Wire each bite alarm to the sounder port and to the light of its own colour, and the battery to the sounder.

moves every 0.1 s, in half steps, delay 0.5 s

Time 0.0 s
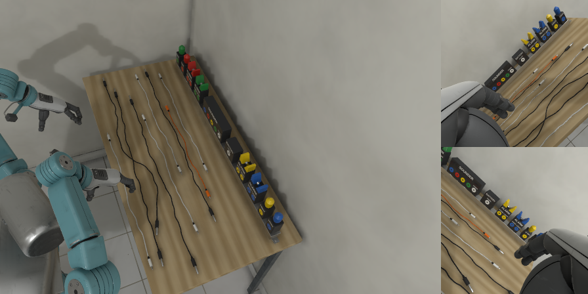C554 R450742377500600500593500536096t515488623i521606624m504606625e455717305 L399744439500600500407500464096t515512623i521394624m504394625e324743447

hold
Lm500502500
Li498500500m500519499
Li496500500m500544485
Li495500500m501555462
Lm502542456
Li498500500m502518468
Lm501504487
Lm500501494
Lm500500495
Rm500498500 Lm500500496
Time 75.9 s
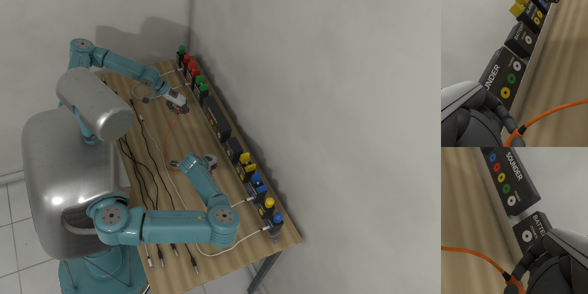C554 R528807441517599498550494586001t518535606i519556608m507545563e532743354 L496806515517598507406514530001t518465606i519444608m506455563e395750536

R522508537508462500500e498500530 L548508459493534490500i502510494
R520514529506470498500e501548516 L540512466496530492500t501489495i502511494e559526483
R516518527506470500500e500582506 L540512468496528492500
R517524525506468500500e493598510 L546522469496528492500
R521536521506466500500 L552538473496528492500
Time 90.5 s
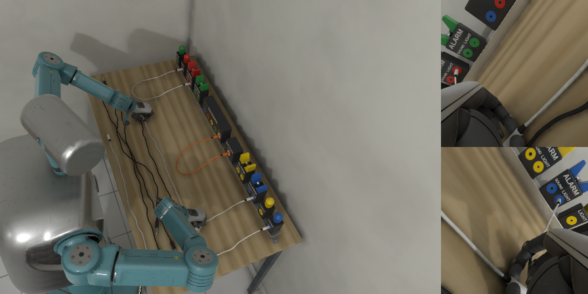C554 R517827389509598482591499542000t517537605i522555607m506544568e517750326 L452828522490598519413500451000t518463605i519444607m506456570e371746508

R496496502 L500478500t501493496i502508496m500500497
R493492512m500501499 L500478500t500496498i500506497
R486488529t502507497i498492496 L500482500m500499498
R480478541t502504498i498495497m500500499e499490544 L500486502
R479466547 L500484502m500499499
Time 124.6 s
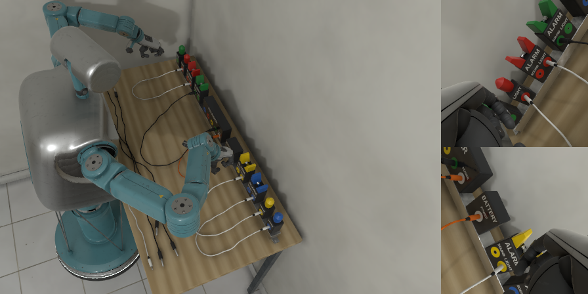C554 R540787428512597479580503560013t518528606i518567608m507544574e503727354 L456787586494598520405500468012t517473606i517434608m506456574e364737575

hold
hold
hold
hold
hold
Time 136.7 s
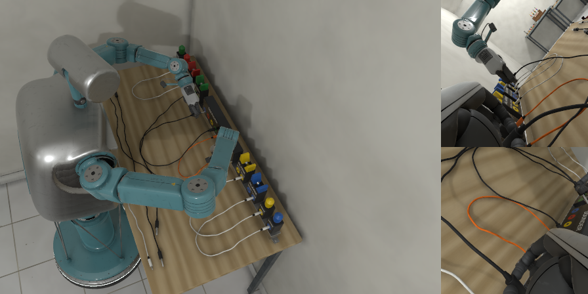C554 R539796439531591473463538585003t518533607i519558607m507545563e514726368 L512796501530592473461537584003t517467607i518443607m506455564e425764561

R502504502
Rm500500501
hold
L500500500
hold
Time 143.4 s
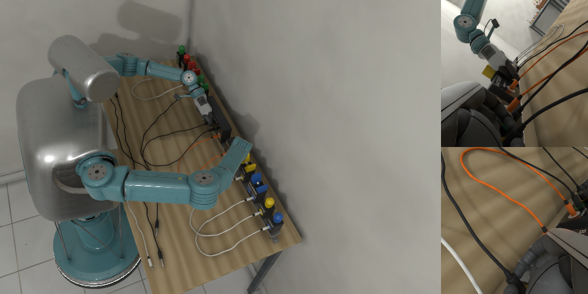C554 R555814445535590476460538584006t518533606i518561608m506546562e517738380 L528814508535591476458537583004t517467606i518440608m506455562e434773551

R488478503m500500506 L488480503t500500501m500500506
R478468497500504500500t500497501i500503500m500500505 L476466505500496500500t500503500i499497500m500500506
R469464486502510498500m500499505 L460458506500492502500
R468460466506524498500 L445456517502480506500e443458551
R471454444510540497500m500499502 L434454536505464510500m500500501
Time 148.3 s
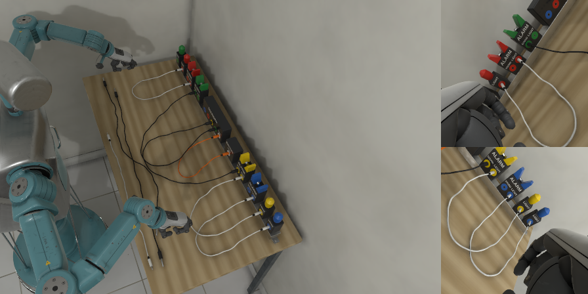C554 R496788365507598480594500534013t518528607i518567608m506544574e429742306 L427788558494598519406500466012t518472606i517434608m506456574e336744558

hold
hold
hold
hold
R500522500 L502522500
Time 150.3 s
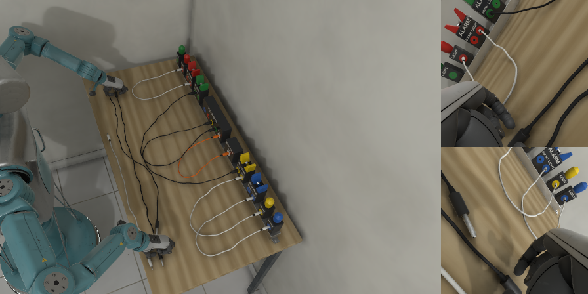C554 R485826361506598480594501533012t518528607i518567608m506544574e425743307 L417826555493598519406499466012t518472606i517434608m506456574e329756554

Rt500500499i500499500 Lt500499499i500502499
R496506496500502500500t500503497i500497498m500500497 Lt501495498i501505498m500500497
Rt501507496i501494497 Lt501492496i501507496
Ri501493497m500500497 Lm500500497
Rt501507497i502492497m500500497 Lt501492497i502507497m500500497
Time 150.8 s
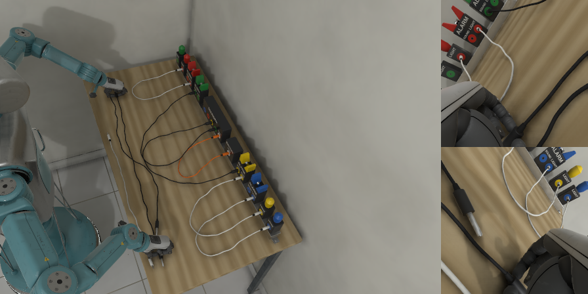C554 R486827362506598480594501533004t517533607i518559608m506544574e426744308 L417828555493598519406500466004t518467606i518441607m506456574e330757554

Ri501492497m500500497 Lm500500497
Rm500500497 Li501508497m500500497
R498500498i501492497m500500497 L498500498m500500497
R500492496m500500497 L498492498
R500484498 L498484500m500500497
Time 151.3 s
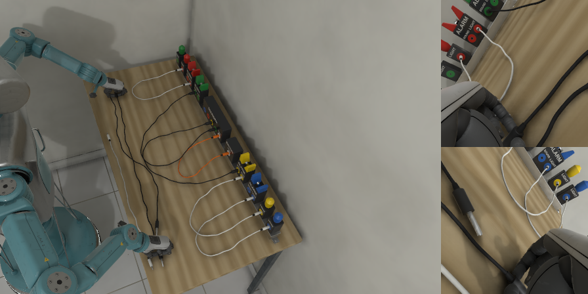C554 R485828362507598481595500533002t518534605i518558607m506544572e426745308 L417828555493598519406500466002t518466605i519442606m506456571e330757554

R500478500m500500497 L500478500t500494497i501506497m500500497
R497470510498498500500 L502478498500502500500t500497498i501504498
R494460526498496500500 L502480496500504498500t500498499m500499498
R485448553496486502500m500501498 L504476492500514496500i501503498m500499499
R475442580494472504500 L503472488498524494500m500499500
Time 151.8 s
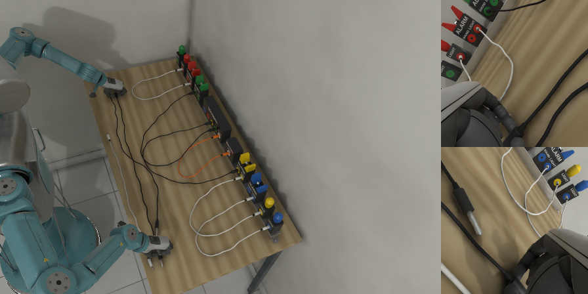C554 R485827361506598480595500532001t518534606i518558608m506544567e426744308 L417827555493598519406499466001t518466606i518443607m507456566e329756554

R466444600492462504500 L503468488496534492500
R462450610490456507500 L503466486493540490500
R459456615488452507500e566474558 L501466486493544488500i500504498
R457460617488450507500e570464574 L499466486491546488500
R455462617488448507500 L497466488491548488500t500496498i500505498
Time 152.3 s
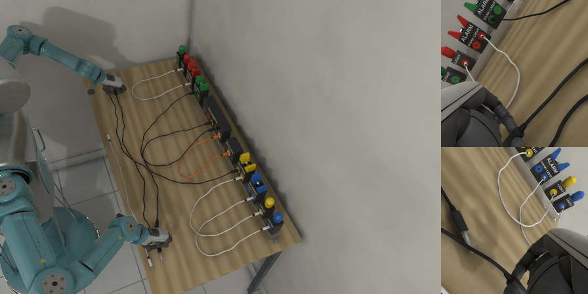C554 R484818367507598479593501537002t518534606i518557608m506544564e426743308 L417822554495598519404501471002t518466606i519442608m507455563e328754555

R453466617486446507500 L497466488493550488500t500495498i501506498
R451468617486446507500 L497464488493550486500t500494497i501507497
R451472617488446509500 L497466486493552486500m500500499
R451474617488446509500e539466614 L497466486493552486500t501493496i502508495
R449474617488446509500e529466619 L497466484491552488500
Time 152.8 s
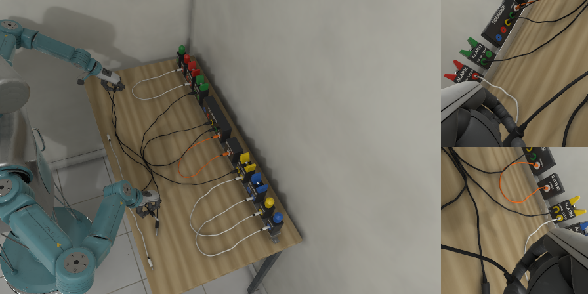C554 R474805395512596474571510570002t518534606i518557608m506545563e441738321 L418813550509599513401509506003t518466606i518442607m507455563e320748554

R449474617488446507500e519472621 L495464486491550488500t501491496i502509495
R451478619490448507500e509480624 L493464486493548486500
R455480619490450507500 L493464486493546486500
R455480619490452507500 L491464488493544488500t501494498i501507497e526502504
R457482617490456507500 L493466490495540490500
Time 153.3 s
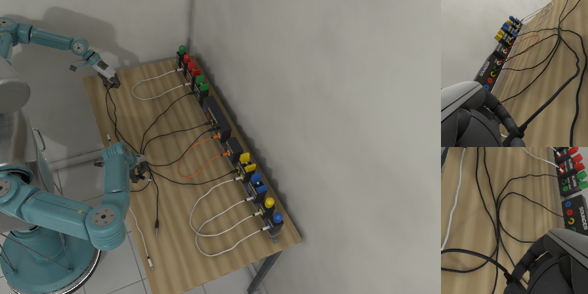C554 R461797426519593470528524593002t518534606i518557608m506545563e455729348 L418804547524597500415521548002t517466606i518443607m507455563e318746554

R461484613492462504500 L493468490496534492500t500497499i500505498
R471490594496474502500 L498476492496524494500m500500501
R482494573498486502500 L502482498498514498500
R491498549 L506490500
R498500528 L506498502
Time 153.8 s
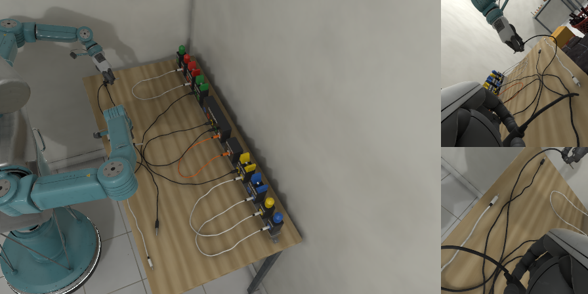C554 R449791458528592471482535592002t518534606i518557608m506545563e457724381 L416794542531593481445533577002t518466606i519443608m507455562e323748555

R503500514
R502500504502500498500t500507497i502492495
L500500500
hold
hold
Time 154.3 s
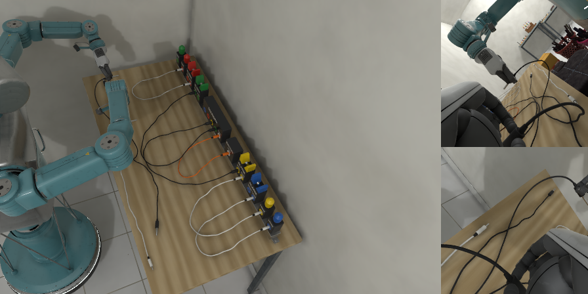C554 R442788480530591472462538584002t518534606i518557608m506545563e450727404 L416788541530591473463537585003t518467607i518443608m507455563e328748556

hold
hold
R502500500 L502500500
hold
hold
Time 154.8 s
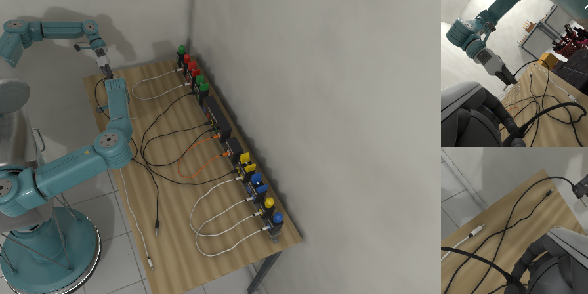C554 R442788482531591473463538585002t517534606i519557607m506545563e449728406 L416788541530592473462537585003t518467607i518443608m507455563e329748556

hold
B502500500
B509500500
B520500500
L504502502500500500500 B532500500
B543500501
L502502502 B551499501
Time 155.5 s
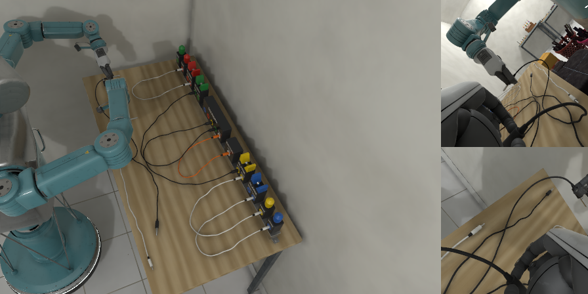C554 R443788482531591473463538585002t517534606i519557607m506545563e449728406 L417788541530592473462537585003t518467607i518443608m507455563e329748556

B558499500
B562500500
B563500501
B562500501
Rt502506498 B559499501
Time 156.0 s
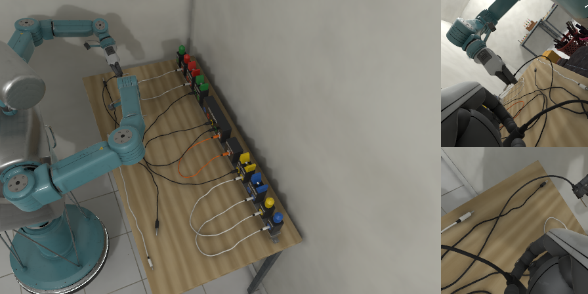C554 R452788486532591473463538585002t517534606i519557607m506545563e461728411 L426788545531591474462537585003t518467607i518443608m507455563e341748561

B553499500
B544500500
B534500500
B523500500
B511500500
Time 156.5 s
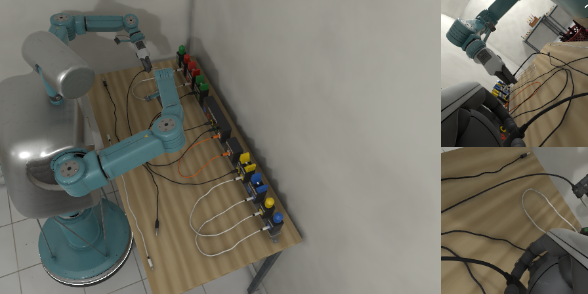C554 R485788501531591473463538585002t517534606i519557607m506545563e492728425 L459788560531591474462537585003t518467607i518443608m507455563e371748574

hold
hold
hold
hold
hold
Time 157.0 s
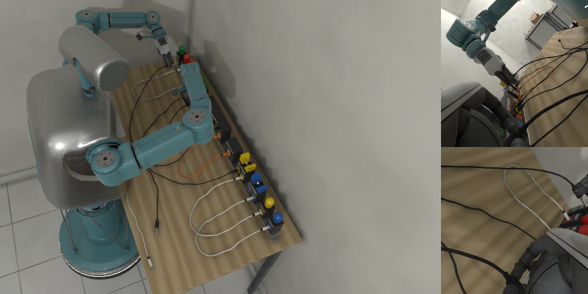C554 R506788510531591473462538585002t518534606i519557607m506545563e513728433 L480788569530592474462537585003t518467607i518443608m507455563e392748583

hold
hold
hold
hold
R504520502 L506520502
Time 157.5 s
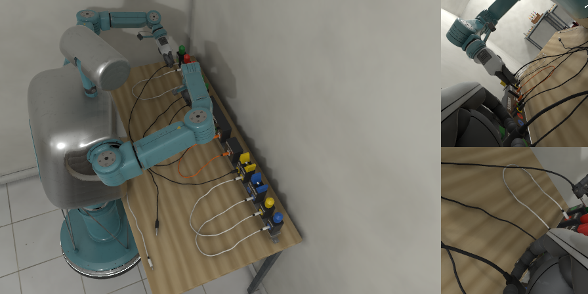C554 R506788510531591473462538585002t518534606i519557607m506545563e513728434 L480788569531591474462537585003t518467607i518443608m507455563e392748583

R508544504 L512544501
R516570505500502498500 L520570505498500502500
R520582507502504498500 L524582507498500504500
R522584507502504498500 L526582506
R520574507502502498500e497538510 L526574506500500502500i501505497
R518556507 L520556507
R514536505 L514538505
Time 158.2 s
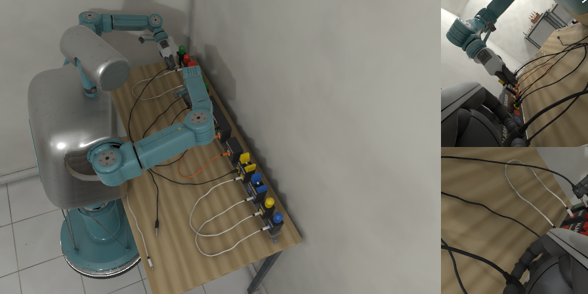C554 R508794511532591473463538585002t518534606i519557607m506545563e514730434 L482794570530591473462537585003t518467607i518443608m507455563e394750583

R508518504 L506518504
hold
hold
hold
hold
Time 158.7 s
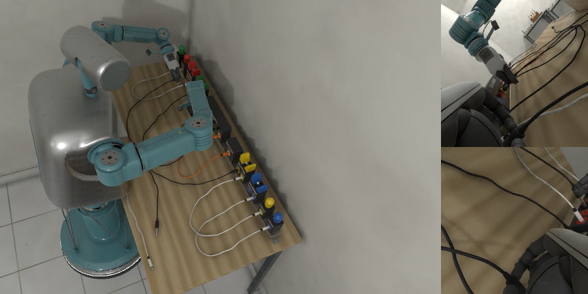C554 R513813512532591473465538586002t518534606i519557607m506545563e513741437 L488813571528592472461537584003t518467607i518443608m507455563e405759581

hold
R498498500
hold
L498498498
hold
L500500500
hold
R506500502500500502500 L506500504
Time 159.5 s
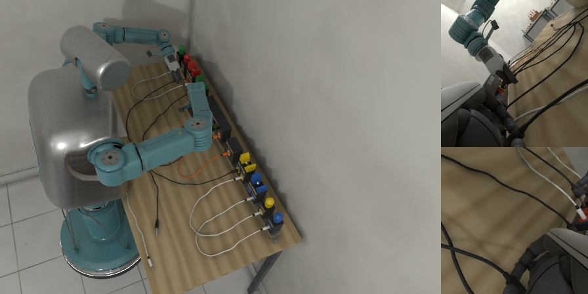C554 R514814513532591473465538586002t518534606i519557607m506545563e513743437 L488814572528592473461537584003t518467607i518443608m507455563e406761581

R512500503498498504500 L510500507498498498500
R512502503e496518502 L514500507
R510500505e496520502 L512500505500500500500
R510500503e498516502 L510500503
R510500505e498514502 L510500505
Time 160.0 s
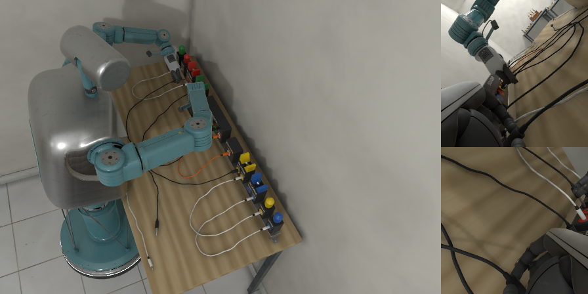C554 R513814513532591473465538586002t518534606i519557607m506545563e513743437 L488814571528592473461537584003t518467607i518443608m507455563e406760581

R512500505e498512502 L512500505
R512500503e496512502 L510498505
L506498504
hold
hold
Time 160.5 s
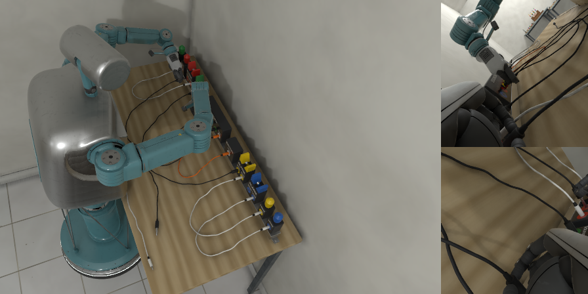C554 R516814514531591473464538585002t518534606i519557607m506545563e512746438 L491814573529592472461538584003t518467607i518443608m507455563e409761580

hold
R504500504502498494500t502513493i502487492m500500501 L506502502504496494500t501493497i502508496m500500501
R510500505503496490500t503521487i504480485e502508498 L512502501505494488500t501488495i502511493
R514498507t503523486i504479484e500512500 L514500503503496490500t502483491i503516489
R520500505t503523487i505478484e498512502 L516498507t502481489i504518487e512496499
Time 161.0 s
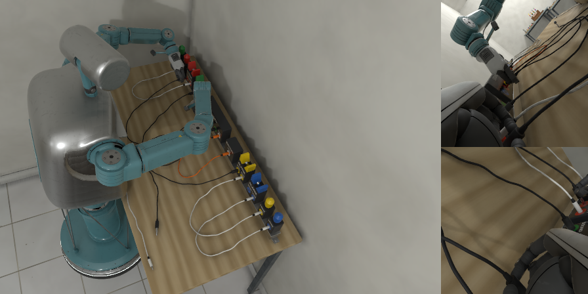C554 R518814514531591473464538585002t518534606i519557607m506545563e511749438 L493814574529592472461538584003t517467607i518443608m507455563e412761580

R524498505 L519498511t502479487i504520485m500500499
R522496505i505477483m500500499 L519498509t503478486i505521483
R524498505i505477482 L521496511t502477486i505522482
R529498508 L525496513t502478487
R533498508 L527496514t502477486i505522484
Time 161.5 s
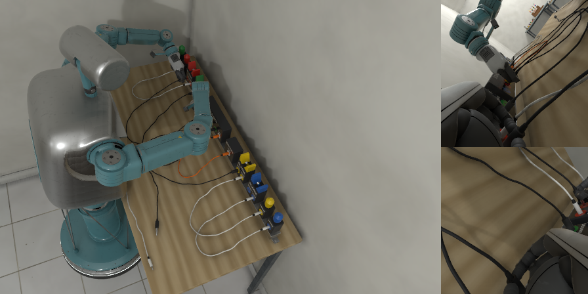C554 R519814515535590475463538585001t519535605i519557607m506545563e511750438 L494814574535590475461538584002t518466607i518443608m507455564e410762580

R531498508 L529494514
R524498505 L521494511
Rt501522485i505477483
hold
hold
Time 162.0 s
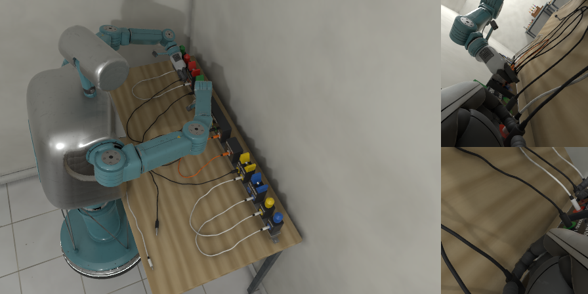C554 R522814516535590475463538585000t520536605i519558608m506545563e510751439 L497814575534591475462538584001t520465605i519443608m507455563e414762579

R522496503 L517496509
R524496503 L519496509
L521496509500496500500
R526496502 L521496511
L523496511
R526496504502504498500 L523496513
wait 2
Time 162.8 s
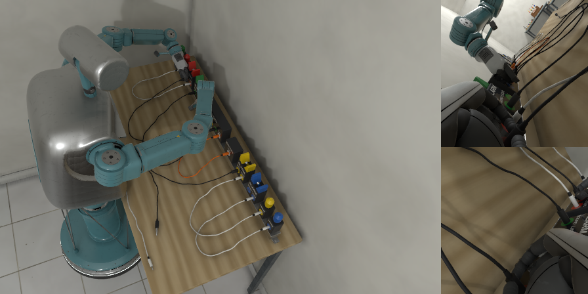C554 R524814517535590475463538585000t520536605i519558608m506545562e510751440 L499814576535590475462538585001t520465606i518443608m506455563e417762578

L510498505t501479486i505521484
L500500500t500485491i503516490
L500500500t500494497i501506497
Lt501500500i500499500
Lt501501500
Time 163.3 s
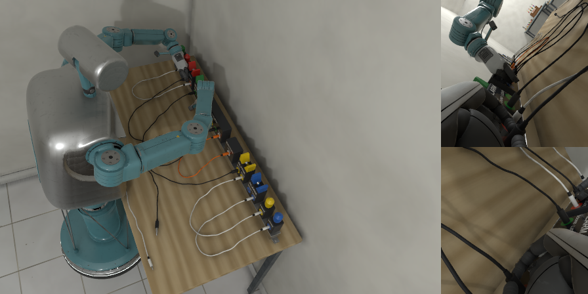C554 R524814517535590475463538585000t520536605i519558608m506545562e510752440 L499814576535590475463538585001t520465606i518443608m506455563e417762578

Lt501502500i500498500
Lt501502500i500498500
Lt500504499i499496499
Lt500504499
Li500498500m499500500
Lt500499500
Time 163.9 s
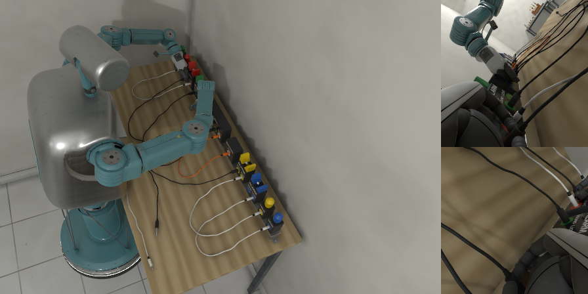C554 R524814517535590475463538585000t521536605i519558608m506545562e510751440 L498814576536590476461538584004t520467606i518441609m506455563e415762579

L502502502
L496502498
L490502497t498498501i500504499m501501511
L492504498t497496501i500506499
Lt498496501
L502504502t499496500i500505500
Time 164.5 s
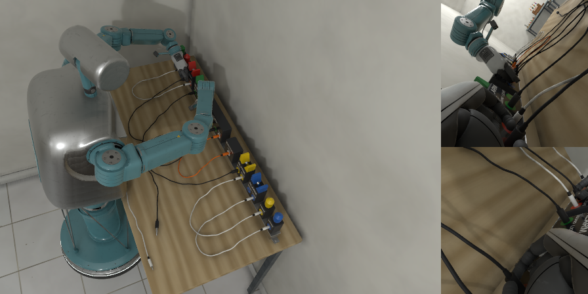C554 R524814517535590475463538585000t521536605i519558608m506545562e510751440 L498814576535590476461538584009t520470605i518437608m505455563e415762579

Lt500500499i500502499
Lt501495496i501506496m500500498
Lt501490494i502511493m500500497
Lt501489494m500500497
Lt501488494i502512493m500500497
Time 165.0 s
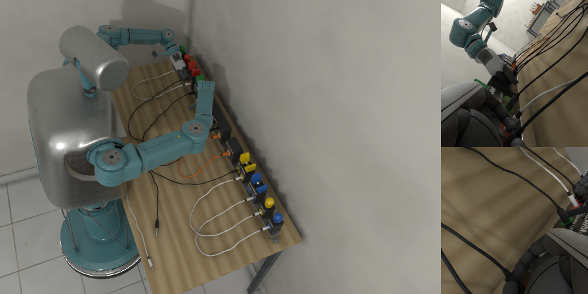C554 R524814517535590475463538585000t521536605i519558608m506545562e510751440 L497814575535590476461538584003t518467607i518441608m506456574e413762579

Li503513493m500500497
Lm500500497
L504504502m500500497
L506506502
Lm500500497
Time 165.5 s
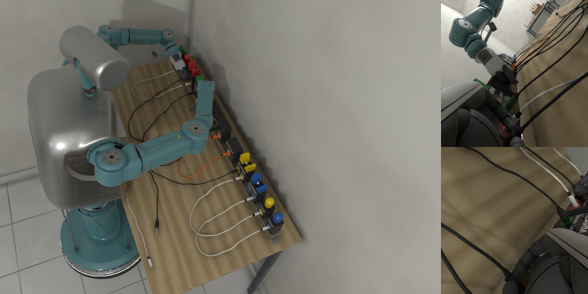C554 R524814517535590475463538585000t521536605i519558608m506545562e510751440 L497814575535590476461538584001t518466606i518442608m507456571e413762579

hold
R524496503 L504504502m500500497
hold
Lt502483491i504518488m500499499
L502504502t503478487i505522484
L502502502t503478486
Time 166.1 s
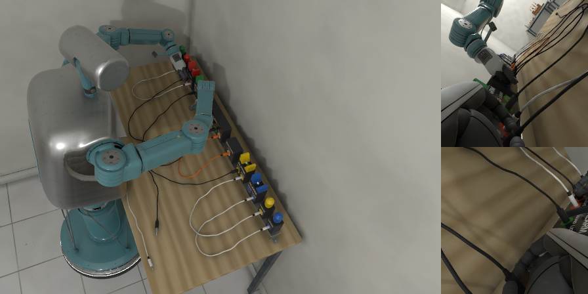C554 R524814517535590475463538585000t521536605i519558608m506545562e510751440 L497814575535590476461538584001t518465605i518442608m507456566e413762579

L504502504t503477486i505523483
L506502504m500500499
L508500506
L512500507
L517500509
L519498511
L521498511
L521496511
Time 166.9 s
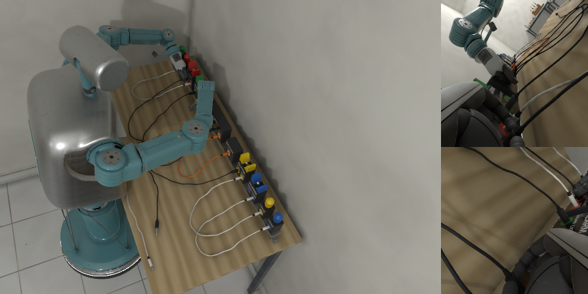C554 R524814517535590475463538585000t520536605i519558608m506545562e510751440 L497814575535590476461538584001t518465606i519442608m507455563e413762579

L521496511
hold
hold
L510500507t501481488i504521485
L502504502t500486492i502516490
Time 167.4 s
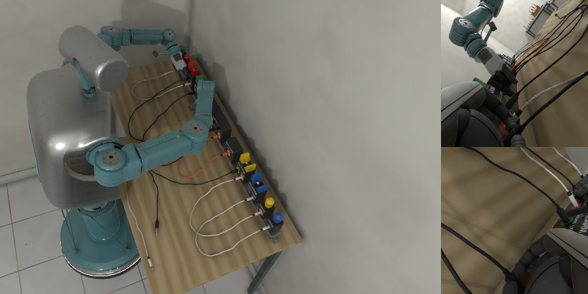C554 R524814517535590475463538585000t520536605i519558608m506545562e510751440 L497814576534591475462538584000t520464606i519442608m507455562e415763579

L502504502t500495497i501506497
L502504502t501500500i500500501
Lt501501500i500499500
Lt501502501i500498500
Lt500503500
Lt500504500i499497499
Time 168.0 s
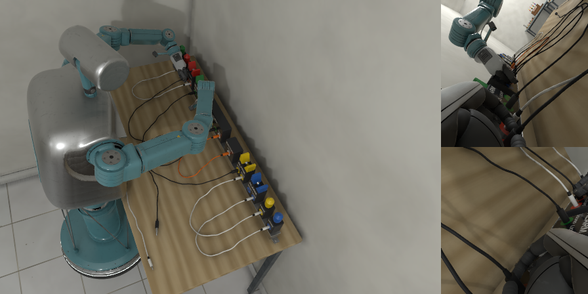C554 R524814517535590475463538585000t520536605i519558608m506545562e510751440 L497814576535590476461538584000t519464606i519442608m507455562e414762579

Li499497499
Lt500501500
Lt499500500i499498500m500501503
Li499499500m500501507
L504502500t498500500m500502507
Lt498498501i500503500m500500509
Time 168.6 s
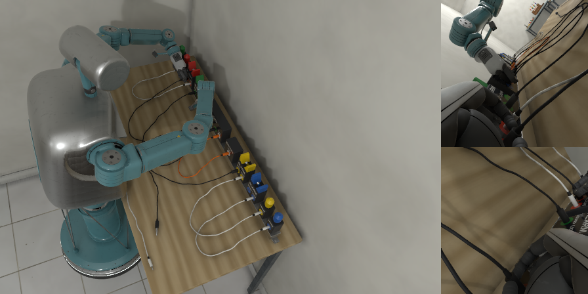C554 R524814517535590475463538585000t520536605i519558608m506545562e510751440 L497814576535590476461538584007t520469606i519438608m507455562e414763579

L504502500t499495501i501505500
L504504500
Lt500497500i501505500
Lt500503499i500501499
Lt500498497i500505497m500500498
Lt501492495i501509495m500500497
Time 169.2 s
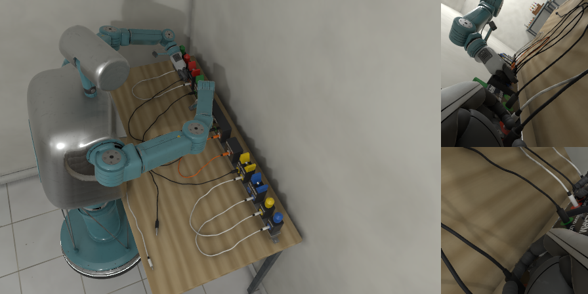C554 R524814517535590475463538585000t520536605i519558608m506545562e510751440 L497814576535590476461538584007t518469606i518436608m507457571e414763579

Lt501488494i502511494m500500497
Lt501490495m500500497
Lt502486493i503513493m500500497
Lt503479488i505520487m500500497
L502504502t503478487i505521486m500500497
Lt503478486m500500497
